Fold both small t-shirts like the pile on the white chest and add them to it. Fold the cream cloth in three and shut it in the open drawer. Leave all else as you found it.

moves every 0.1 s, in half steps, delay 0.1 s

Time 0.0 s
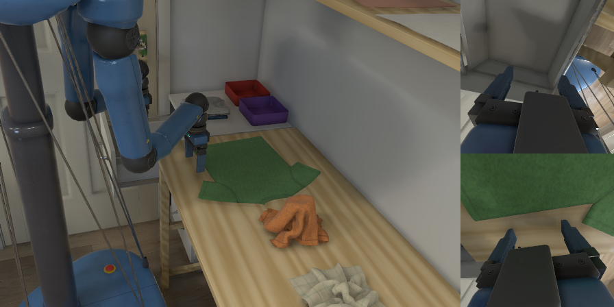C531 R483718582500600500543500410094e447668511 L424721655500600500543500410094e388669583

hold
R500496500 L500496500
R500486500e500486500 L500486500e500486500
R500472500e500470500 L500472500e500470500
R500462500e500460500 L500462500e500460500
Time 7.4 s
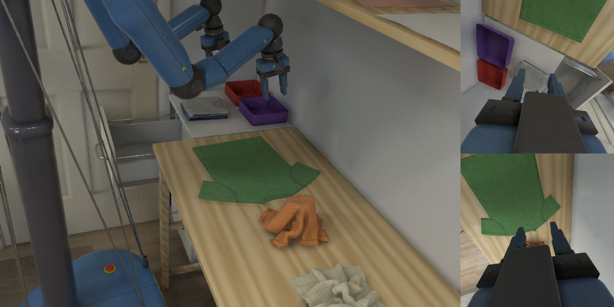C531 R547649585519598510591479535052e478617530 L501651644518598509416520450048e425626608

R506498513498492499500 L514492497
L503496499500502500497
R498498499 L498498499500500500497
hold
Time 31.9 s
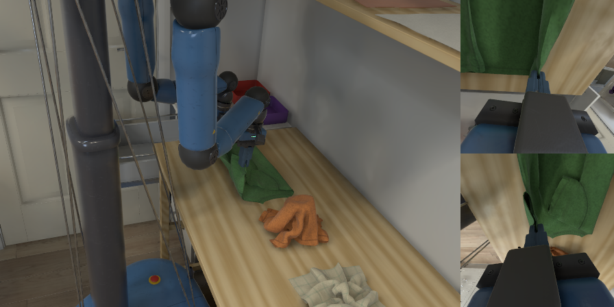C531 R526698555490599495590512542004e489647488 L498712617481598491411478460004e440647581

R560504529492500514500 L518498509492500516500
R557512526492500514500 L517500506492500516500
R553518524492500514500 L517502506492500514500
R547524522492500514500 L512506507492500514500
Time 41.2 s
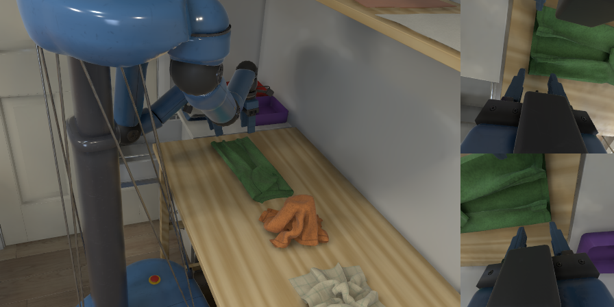C531 R531706628511599498462506592049e504649552 L501706619528596506540494408049e427682571

Le504510501
hold
R499500497
hold
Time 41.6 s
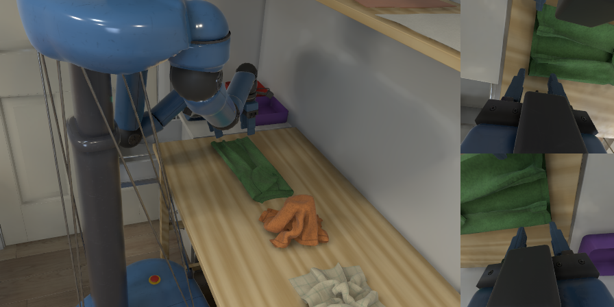C531 R531707628511599498462506592049e504653552 L501707619528596506540494408049e428685572

hold
R498508506 L501508503497500501500
R496516509 L504516506
R493524512497498501500 L506524507
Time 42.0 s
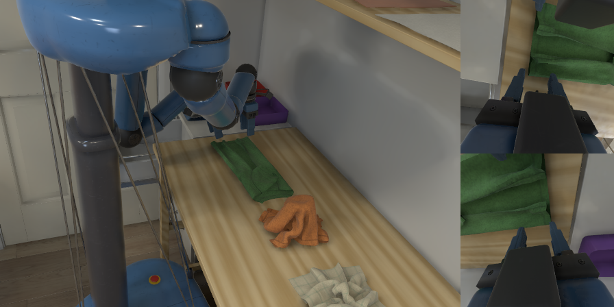C531 R531709629511599498462506592049e504652552 L501708619527596505540493408049e428685572

R494530517 L508530507497500501500
R494532515497498501500 L507530509
R493532512497498501500 L507530509498498499500
R495526509 L503526503
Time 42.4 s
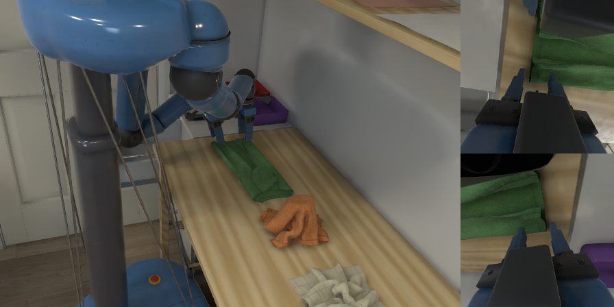C531 R530715632510599495460508591049e505646557 L503715621527596504540492409049e429686572

R499518504 L500520500
R500514500 L501514498
R500512500 L501512498
R500512500 L500512500
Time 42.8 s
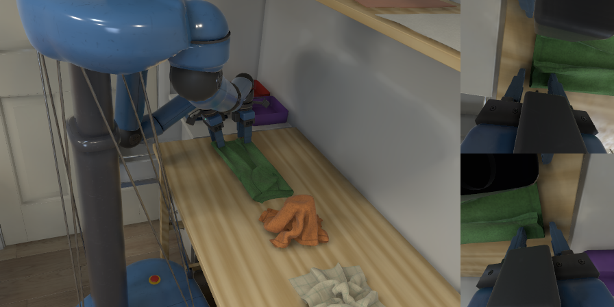C531 R529720633510599495460508591049e505642560 L504719621527596503540492409049e428685572

R500510500 L499510502
R500506500 L500506500
hold
hold
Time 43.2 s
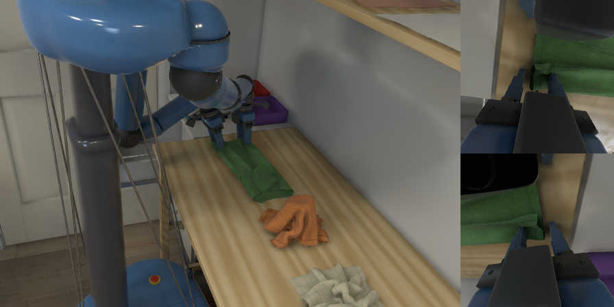C531 R529721633510599496460508591049e505640561 L504720621527596504540492409049e427685571

R501504498500500500493 L500504500497500501493
R501504496 L501504496
R502504494500500500487 L502504494500500500487
R503504493 L503504493
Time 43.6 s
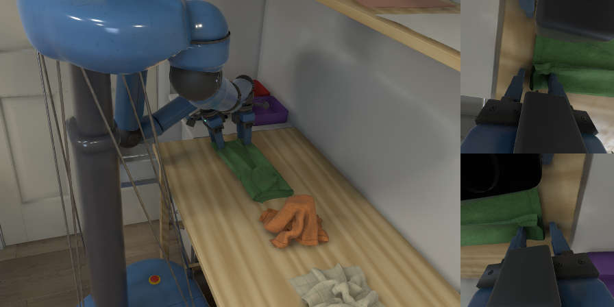C531 R529721633510599496460508591049e505641560 L504720621527596504541492409049e428685572

R504504491498500499481 L504504491498500499488
R505504491 L503502493
R503504493500500500492 L502504494499500502491
R503504493 L502504494
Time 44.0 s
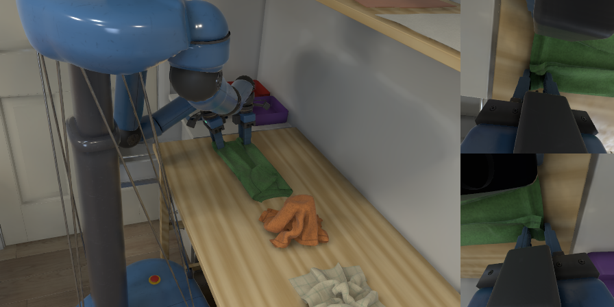C531 R530721631510599496460508591024e505644559 L504720620527596503540492409024e427685571

R503506493500500500494 L502504494500500500495
R504504491 L503504493
R504504491499500502494 L503504493500500500494
R503506493 L503504493
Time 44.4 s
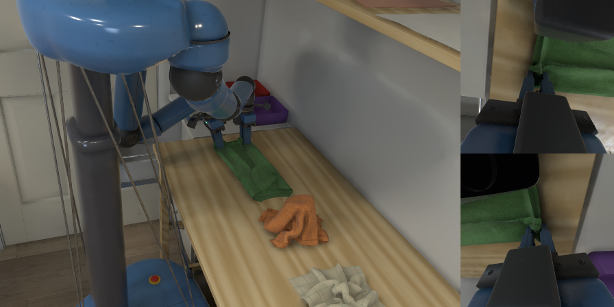C531 R531721630510599496460508591012e505647556 L505720618527596503540492409012e427685572

R503506493498500499494 L503504493499500502494
R504506491498500499494 L503504493499502502494
R504506491 L503506493
hold
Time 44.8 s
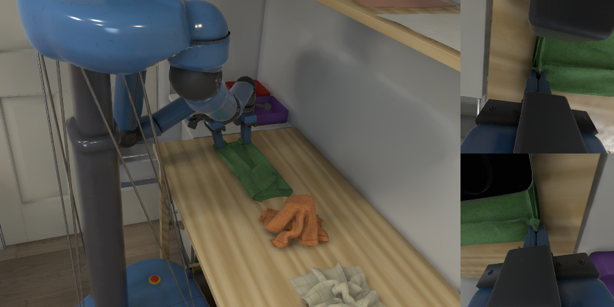C531 R531721629510599496460508591006e505649555 L506720617527596503540492409006e426685572

R504506495
hold
hold
R501506496
hold
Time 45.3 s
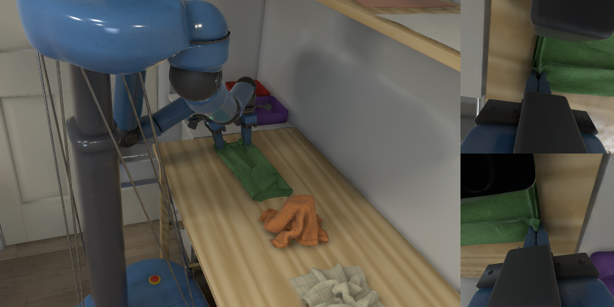C531 R531721628510599496460508591006e505650555 L506720617527596504540492409006e426685572

hold
R503492497504500501500 L501492496501500498500
R502478494507502505500 L502478494504500500500
R504470491507502505500 L503468493507500498500
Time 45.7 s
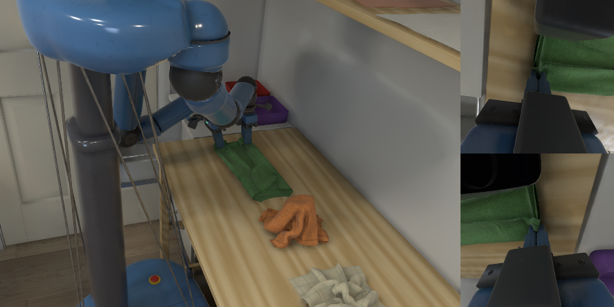C531 R531719628509600497460506592006e505651553 L506719616528596504540493409006e426685572

R504466489507500505500 L504464489505500498500
R506464485509502505500 L504466484505500498500
R506464483509502505500 L506466483507500498500
R510466478509502505500 L509464478507502498500
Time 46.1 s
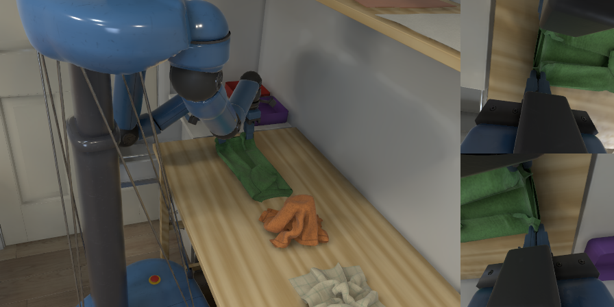C531 R533712625505600504461499592006e506658547 L507711614529595509540497408006e425685573

R512466475509502505500 L512464475507502498500
R515466467509502504500 L514466469507500498500
R514466463511502506500 L515466465507500498500
R516468459511502506500 L517466460508500497500
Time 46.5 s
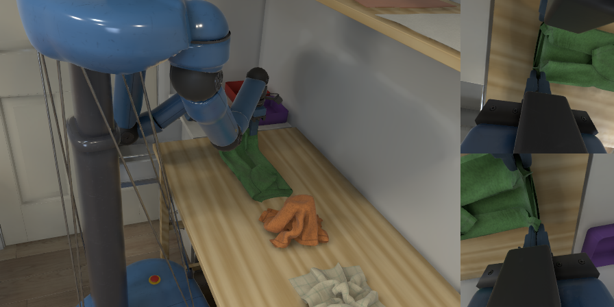C531 R535704618502599511463490592006e507664540 L510703607530594514539502408006e425685575

R521470457509502505500 L519470456508500497500
R522472453509502505500 L520472452507502498500
R521476450511502506500 L522476448507502498500
R523480445511502506500 L523478445508500497500
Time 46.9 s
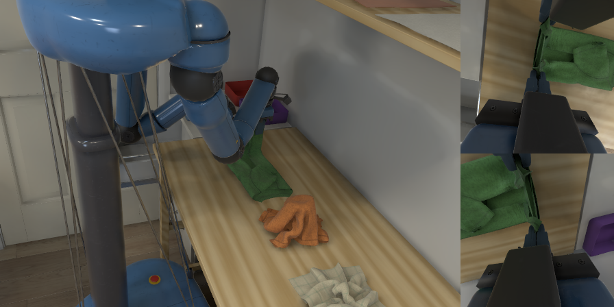C531 R540697608498598519465481592006e509670532 L514697597532593520539506408006e428686580

R524482443511502506500 L524482443508500497500
R525486441511502506500 L525486441507502498500
R525490445509502505500 L523488445507502498500
R515494467505500504490 L515494467
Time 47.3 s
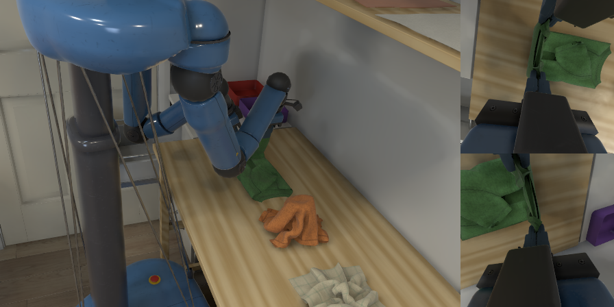C531 R545693595494596528467472590006e510675522 L519693584534590526538512408006e434686582

R504498491
hold
R499500502 L497500501
hold
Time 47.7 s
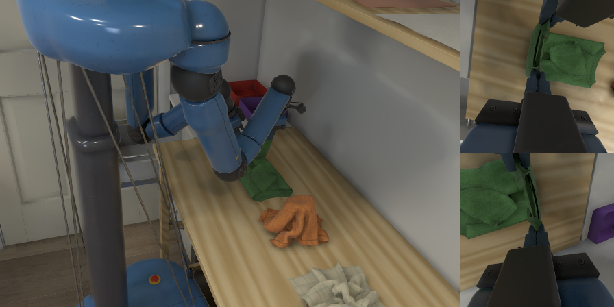C531 R546693593492595529467470590005e511676519 L520692582535590526538512408006e437687581

hold
hold
hold
hold
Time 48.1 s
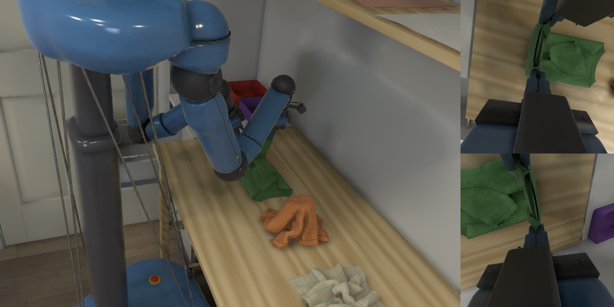C531 R546693592492595529467470590005e511676519 L520692581535590526538512408006e437687581

hold
R502500501 L502500501 B499500500
R506500502 L506500502 B497500500
R509500504 L509500504 B495500500
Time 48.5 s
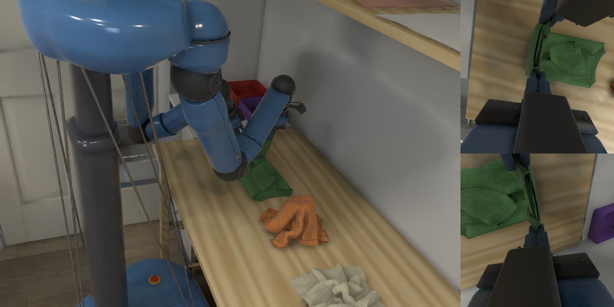C531 R546693593492595529467470590005e511676519 L521693582534590526538512408006e437687581

R511498506 L511498506 B494500500
R512498507 L512498507 B492500500
R516498508 L516498508 B491500500
R518500509 L518498509 B489500500
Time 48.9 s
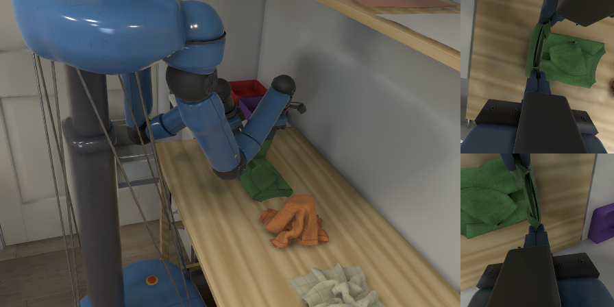C531 R546693593492595529468470590005e510675519 L521693582534590526538512408006e437687580

R522498510 L522500510 B488500500
R524498511 L524500511 B487500500
R525500512 L524498511 B486500500
R527500513 L525498512 B485500500
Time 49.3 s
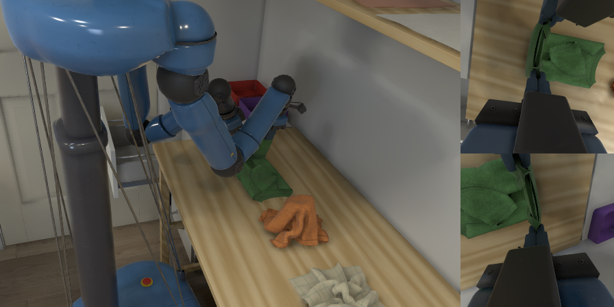C531 R546693593492595529467470590005e508673519 L521693582534590526538512408006e437686577

R527498513 L527498513 B484500500
R527498514 L527500513 B484500500
R527500514 L527500514 B485500500
R527498513 L527500514 B485500500
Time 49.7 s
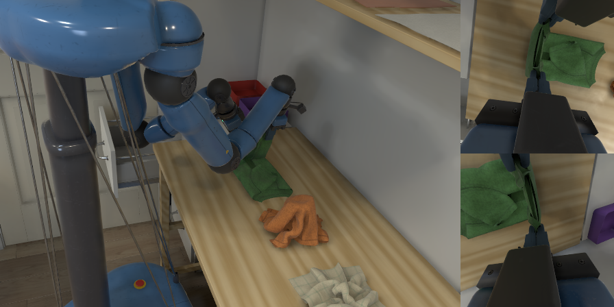C531 R546693593492595529467470590005e506670519 L520693582534590526538512408006e436686573

R527500513 L529498513 B485500500
R527500513 L525498512 B485500500
R524498511 L524500511 B486500500
R522498510 L522500510 B487500500
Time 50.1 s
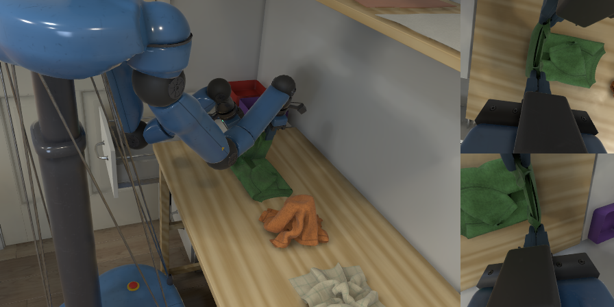C531 R546693593492595529468470590005e503666519 L521692582534590526538512408006e435685570

R522500510 L520498510 B488500501
R520500510 L518498509 B490500501
R516500508 L516500508 B491500500
R512500507 L514500508 B493500499
